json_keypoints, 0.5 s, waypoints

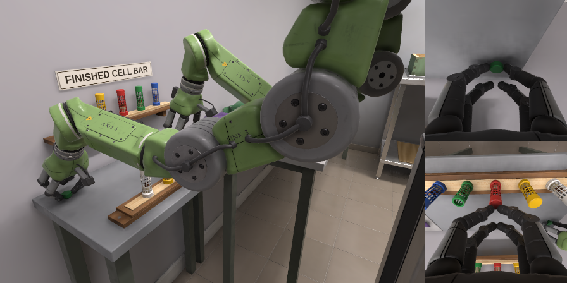R 486 1 929, 34 0 -94, -1 100 0, 4, tips 18 -10 147, 18 10 147, -18 8 147, -18 -6 147. L 680 254 825, 53 1 -85, -1 100 0, 21, tips 19 19 147, 18 -18 147, -18 -11 145, -18 11 145. Base. Camera 29 509 1191, 51 -77 -38, -83 -55 -1
{"right": {"points": [444.6, 0.6, 1041.8, 485.6, -11.2, 929.0, 485.4, 12.8, 929.0], "thumb": [18.3, -10.0, 146.6], "index": [18.4, 10.1, 146.6], "middle": [-18.4, 8.2, 146.9], "ring": [-18.4, -6.3, 146.9]}, "left": {"points": [615.7, 253.5, 927.0, 679.5, 274.9, 825.5, 679.9, 234.0, 825.4], "thumb": [18.7, 18.8, 146.6], "index": [18.4, -18.1, 146.8], "middle": [-18.4, -10.9, 144.8], "ring": [-18.4, 11.3, 144.7]}, "base": [0.0, 0.0, 0.000]}

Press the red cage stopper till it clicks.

{"right": {"points": [443.0, 1.1, 1029.2, 484.0, -8.7, 916.4, 483.8, 11.3, 916.3], "thumb": [18.3, 16.9, 131.8], "index": [18.4, -25.5, 123.8], "middle": [-18.4, -28.4, 123.1], "ring": [-18.4, 28.5, 122.9]}, "left": {"points": [606.7, 239.0, 950.1, 670.5, 251.3, 848.6, 670.7, 228.6, 848.6], "thumb": [18.7, -21.1, 121.3], "index": [18.4, 33.7, 106.2], "middle": [-18.4, 32.9, 109.4], "ring": [-18.4, -32.9, 109.4]}}
